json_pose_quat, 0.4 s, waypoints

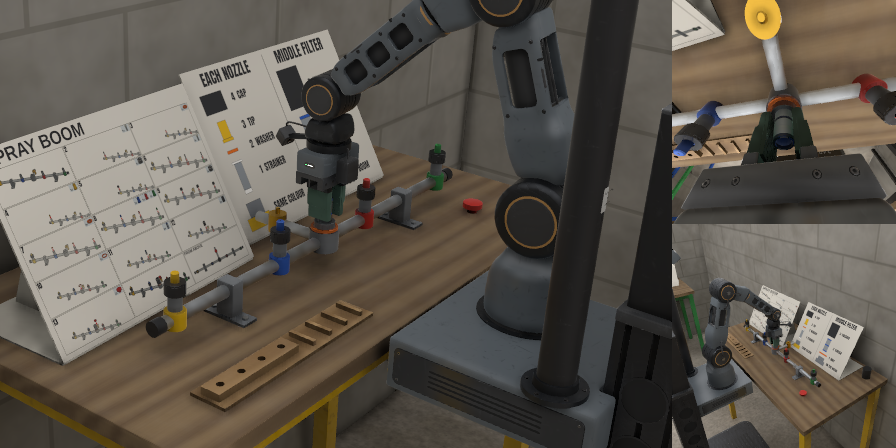R 413 35 99, 0 0 -100, 0 -100 0, 21. Base. Camera -529 1365 798, 52 -75 -41, -81 -59 5
{"arm": {"position": [0.413, 0.035, 0.099], "rotation": [0.002, 1.000, 0.002, -0.002], "gripper": 0.021}, "base": [0.000, 0.000, 0.000]}

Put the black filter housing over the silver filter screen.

{"arm": {"position": [0.413, 0.035, 0.106], "gripper": 0.032}}
